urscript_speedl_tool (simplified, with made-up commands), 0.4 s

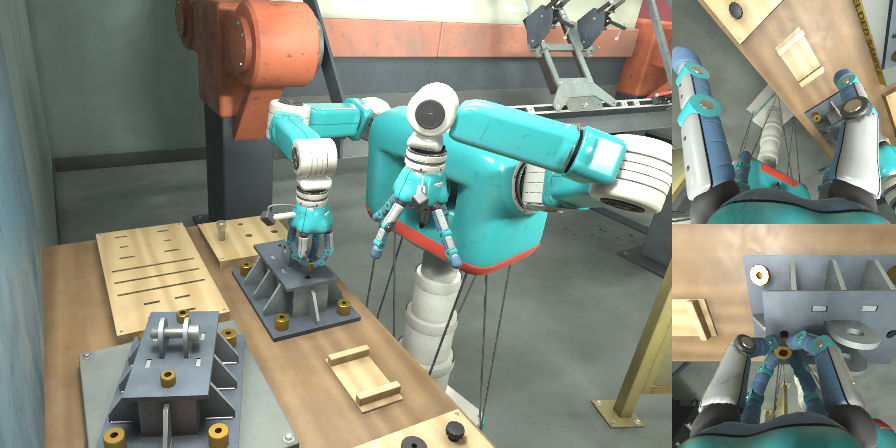R -19 511 905, 0 100 0, 31 0 95, 14, tips 0 -13 123, 13 0 122, 0 14 123, -15 0 123. L 147 376 746, -1 100 0, -82 -1 -57, 126, tips 0 71 123, 95 0 110, 0 -72 123, -90 0 114. Base. Camera 616, 3 43 90, 100 -7 0

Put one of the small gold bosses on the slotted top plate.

right: speedl(in_tool([0.004, 0.001, 0.014, -0.06, -0.07, 0.00]), a=5)
right: rq_move(255)
right: set_thumb([0.000, 0.000, 0.000])
right: set_index([0.000, 0.000, 0.000])
right: set_middle([-0.002, 0.000, 0.000])
right: set_ring([0.000, 0.000, 0.000])
left: speedl(in_tool([0.000, 0.000, 0.000, 0.00, 0.00, 0.00]), a=5)
left: rq_move(0)
left: set_thumb([0.000, 0.000, 0.000])
left: set_index([0.000, 0.000, 0.000])
left: set_middle([0.000, 0.000, 0.000])
left: set_ring([0.000, 0.000, 0.000])
set_base([0.000, 0.000, 0.000])
